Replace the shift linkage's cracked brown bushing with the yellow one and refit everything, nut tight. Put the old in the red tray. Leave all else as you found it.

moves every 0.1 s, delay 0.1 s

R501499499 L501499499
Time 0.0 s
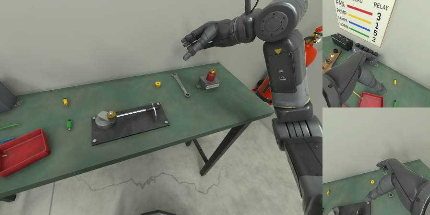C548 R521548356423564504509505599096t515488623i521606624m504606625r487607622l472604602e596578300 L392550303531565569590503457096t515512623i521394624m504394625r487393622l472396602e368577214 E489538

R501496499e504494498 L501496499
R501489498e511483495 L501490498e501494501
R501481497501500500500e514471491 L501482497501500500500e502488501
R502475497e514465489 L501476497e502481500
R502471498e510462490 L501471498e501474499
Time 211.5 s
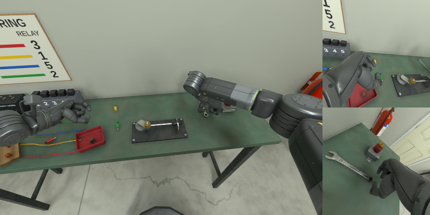C546 R558627364500600500599500511015t518526606i517568608m507544574r490541566l479539559e587566305 L433600338573565523530501405011t518471606i517434608m506456574r490459566l479461559e363553239 E502545

hold
R501500500
hold
R501504499
R502513499
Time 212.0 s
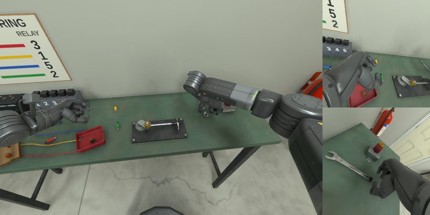C546 R558627364500600500599500511015t518526606i517568608m507544574r490541566l479539559e587566305 L433600338573564524531500405011t518471606i517434608m506456574r490459566l479461559e363553239 E502545

R503520499500501500500
R502519500
R501515500
R501509499
R502504499
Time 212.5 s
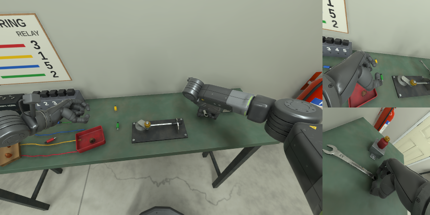C546 R558636364500600499600500510015t518526606i517568608m507544574r490541566l479539559e585570305 L433600338573564524531500405011t518471606i517434608m506456574r490459566l479461559e363553239 E502545

R501502499
R501502499
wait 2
Rt500505500i501496501
R500502500
Ri500495500
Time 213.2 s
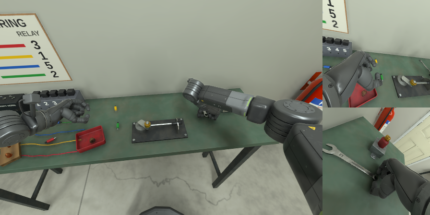C546 R559636364500600500600500510014t518526606i517567607m507544574r490541566l479539559e585571305 L433600338573564524531500405011t518471606i517434608m506456574r490459566l479461559e363553239 E502545

Ri500495500
Rt500502500
Ri500496501
Rt501506497i501493497m500500498r500500499l500500499
Rt502515492i503486492m500500497r500500497l501500498
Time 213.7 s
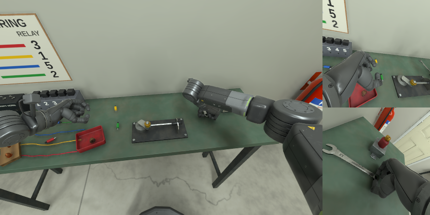C546 R559636364500600500600500510007t517530606i518562607m507544574r490541566l479539559e585571305 L433600338573564524531500405011t518471606i517434608m506456574r490459566l479461559e363553239 E502545

Rt503522487i505480486m500500497l501500497
R500500499501500500500m500500497r500500497
R499493500502500497500t502523487i504478486m500500497r500500497l501501497
R499484501504500495500t502523486m500500497e497488504
R499471505506500496500m500500497r500500497l500500498e500478504
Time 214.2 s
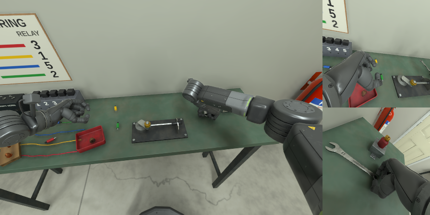C546 R559636364502600501600498509006t519532606i518561607m507544570r490540562l479539556e585570305 L433600338573564524531500405011t518471606i517434608m506456574r490459566l479461559e363553239 E502545

R500461508508500499500i505478485m500500497l500500498
R500457513509500501500m500500497r500501497l500500498
R499457518509500501500
R499456521509500501500m500500497r500501498l500501498
R499457521507500501500 L501499499
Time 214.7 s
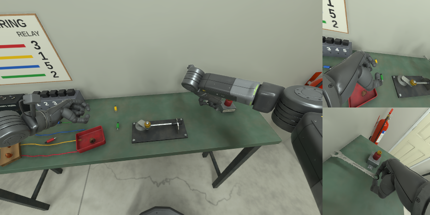C546 R558618371505599515599494509005t519532606i518560608m507544566r490541558l479540553e586560307 L433600338573564524531500405011t518471606i517434608m506456574r490459566l479461559e363553239 E502545

R499456516
R499456510502500500500m500501499r499501499l500501499e495470501
R500460508e494468501
R501467505e495470499
R501473503e495476499
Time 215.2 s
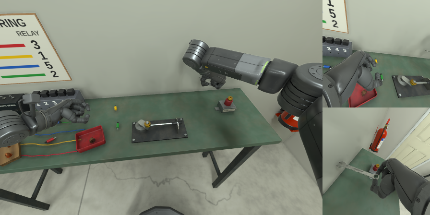C546 R557596378504598521599494508005t519532607i518561608m507545563r490542556l478541551e583546308 L433600338573564524531500405011t518471606i517434608m506456574r490459566l479461559e363553239 E502545

R500480501e497487499
R501489500e498495500
R501496500
Rt500522485i505477483r500501500
hold
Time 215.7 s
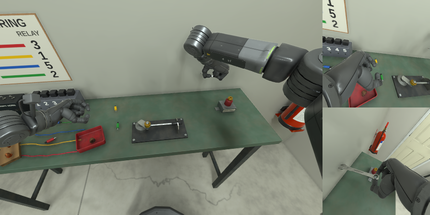C546 R557588380504598521599494508005t519532607i518561608m507545563r490542556l478541551e581539308 L433600338573564524531500405011t518471606i517434608m506456574r490459566l479461559e363553239 E502545

hold
hold
R494499490e500494498
R487499482500499500500e502490497
R483499477501493500500e506484495
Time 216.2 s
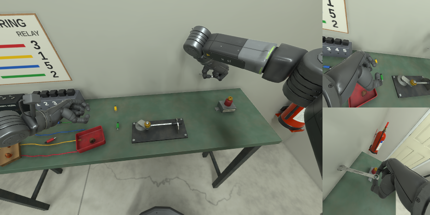C546 R556588378504598521599494508005t518532607i519561608m507545563r490543556l478541551e581539307 L433600338573564524531500405011t518471606i517434608m506456574r490459566l479461559e363553239 E502545

R484500476500486500500e512483492
R485500477500482500500e515486491
R486500478499480500500
R486499480500480501500
R486500480500480501500
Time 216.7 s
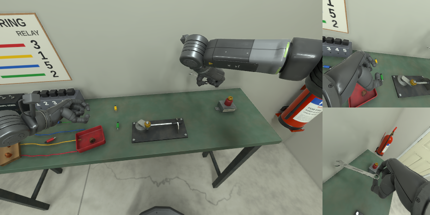C546 R547588367500598522595493532005t518533607i519561608m507545563r490543556l478541551e587532304 L433600338573564524531500405011t518471606i517434608m506456574r490459566l479461559e363553239 E502545

R485500480500480500500
R485500480500480500500
R485500480500480500500
R486500480500480501500
R486500480500480501500
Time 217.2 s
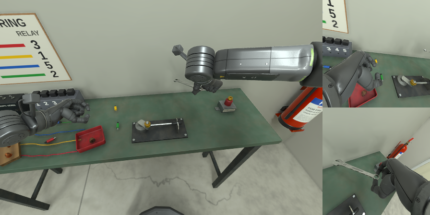C546 R539589357492598520577493563005t518533607i519561608m507545563r490543556l478541551e595531300 L433600338573564524531500405011t518471606i517434608m506456574r490459566l479461559e363553239 E502545

R486500480500481500500e513504494
R486500480500481500500e511506495
R486500480499480500500
R485500481500480501500
R485500481500480501500
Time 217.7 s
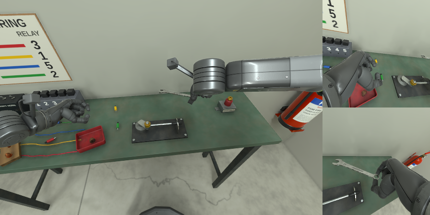C546 R531589347485598516551494586005t518533607i519561608m507545563r490543556l478541551e601532297 L433600338573564524531500405011t518471606i517434608m506456574r490459566l479461559e363553239 E502545

R486500480500481500500
R486500480500483500500
R486500482500489501500
R488500484
R493500490
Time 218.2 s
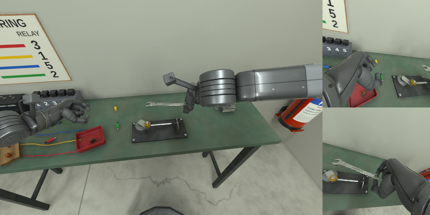C546 R522590337481598511522494597005t518533607i519561608m507545563r490543556l478541551e603533295 L433600338573564524531500405011t518471606i517434608m506456574r490459566l479461559e363553239 E502545

hold
hold
hold
hold
hold
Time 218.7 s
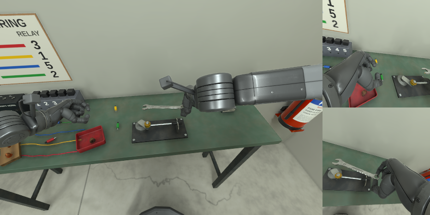C546 R520590334481598510522494597005t518533607i519561608m507545563r490543556l478541551e602533296 L433600338573564524531500405011t518471606i517434608m506456574r490459566l479461559e363553239 E502545

hold
R504508498501499500500
R507517497502498499500
R509523496502498499500
R509523497502498500500
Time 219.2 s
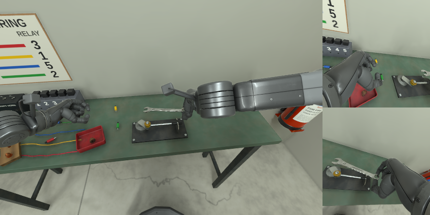C546 R522595334482598512520492598005t518533607i519561608m507545563r490543556l478541551e603535296 L433600338573564524531500405011t518471606i517434608m506456574r490459566l479461559e363553239 E502545

R509523497502498500500
R509523497502498500500
R507520497e505510498
R504516498
R502511499
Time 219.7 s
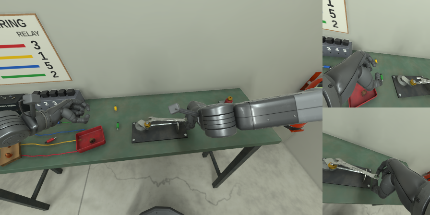C546 R525606333481597514517489598005t518533607i519561608m507545563r490543556l478541551e607542295 L432600338573564524531500405011t518471606i517434608m506456574r490459566l479461559e363553239 E502545

R501509500
R501505500
R502504500
R503507499501500504500
R505513499501500507500
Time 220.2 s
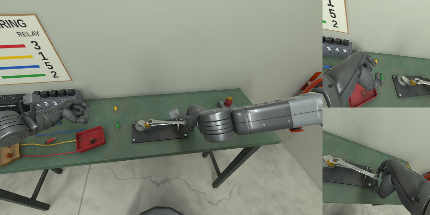C546 R526610333481597514517489598005t518533607i519561608m507545563r490543556l478541551e607545295 L433600338573564524531500405011t518471606i517434608m506456574r490459566l479461559e363553239 E502545

R505517499502500510500t502522486
R505519499502500512500
R503517499502500511500
R503513499501500508500
R501506500
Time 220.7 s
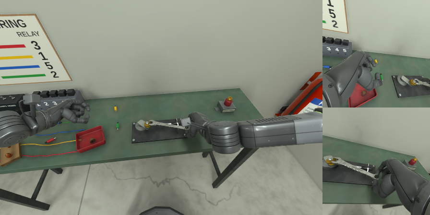C546 R526619333465592517519490598005t518533607i519561608m507545563r490543556l478541551e613554290 L433600338573564524531500405011t518471606i517434608m506456574r490459566l479461559e363553239 E502545

R501502500
hold
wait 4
R501499501
R500499502500498500500
R500499503500497500500
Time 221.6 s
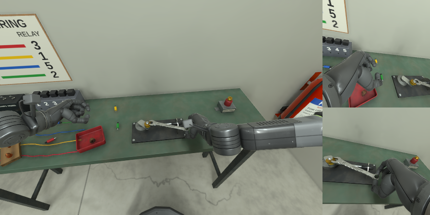C546 R527620333463591517519490598005t518533607i519561608m507545563r490543556l478541551e614556289 L432600338573564524531500405011t518471606i517434608m506456574r490459566l479461559e363553239 E502545

R500500502
R499500500
R498499499
R498499500
R497499500
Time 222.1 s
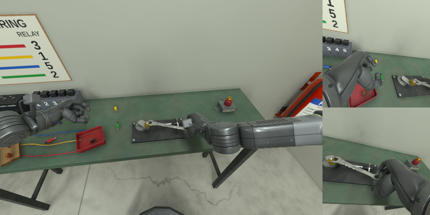C546 R526620333463592516517490598005t518533607i519561608m507545563r490543556l478541551e614556289 L432600338573564524531500405011t518471606i517434608m506456574r490459566l479461559e363553239 E502545

R497499500
R497499499
R497500499
R497500499
R498499500
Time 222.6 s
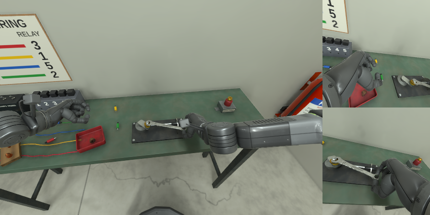C546 R524620333463592516517490598005t518533607i519561608m507545563r490543556l478541551e613556290 L432600338573564524531500405011t518471606i517434608m506456574r490459566l479461559e363553239 E502545

hold
hold
hold
R499500492500506501500
R496500484500512501500e486507512
R493500478500516500500
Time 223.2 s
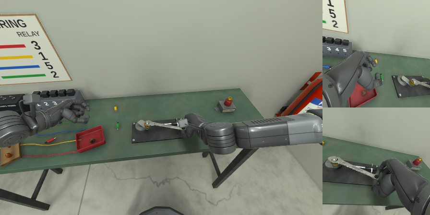C546 R523620332463591517520490598005t518533607i519561608m507545563r490543556l478541551e611557291 L432600338573564524531500405011t518471606i517434608m506456574r490459566l479461559e363553239 E502545

R491499476500517500500
R489499475500518500500
R488499475500518500500e458512524
R486500477500518500500e452506525
R485499478500518500500e449506522
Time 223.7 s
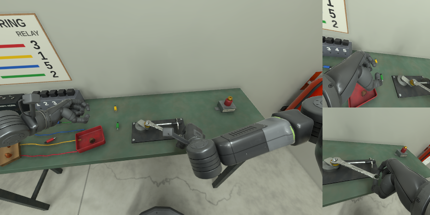C546 R519620321470591527548490587005t517533607i519561608m507545563r490543556l478541551e596563301 L432600338573564524531500405011t518471606i517434608m506456574r490459566l479461559e363553239 E502545

R483500478499518500500e445505519
R482500479499517500500e437481520
R481499481500518500500e432465518
R481498483501518500500e434468510
R482498485500516500500e446479503
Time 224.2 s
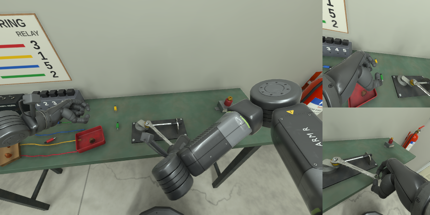C546 R511620312480591535573490568005t517533607i519561608m507545563r490543556l478541551e567558312 L432600338573564524531500405011t518471606i517434608m506456574r490459566l479461559e363553239 E502545

R485499488500512500500e460488500
R491499492500507500500t503521487i505477482e476494499
R496499496e489497499
hold
hold
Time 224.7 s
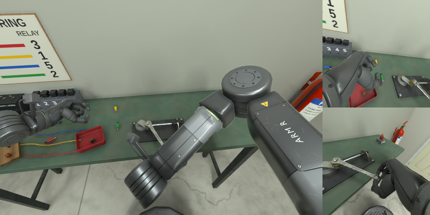C546 R506620308487591539584489553005t517533607i518561608m507545563r490543556l478541551e550552312 L433600338573564524531500405011t518471606i517434608m506456574r490459566l479461559e363553239 E502545

hold
R498499497499501501500
R497499497499502501500
R495500497500503500500e489498499
R494499496500504500500e488499499
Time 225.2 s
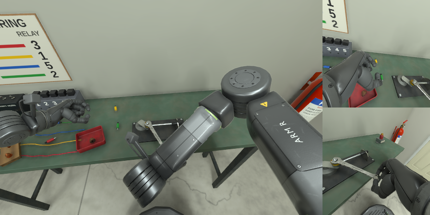C546 R505620308487591539585490552005t517533607i518561608m507545563r490543556l478541551e550552312 L433600338573564524531500405011t518471606i517434608m506456574r490459566l479461559e363553239 E502545

R500499499500500500500e499500500
R502499500500500500500e502502500
Re500499500
hold
hold
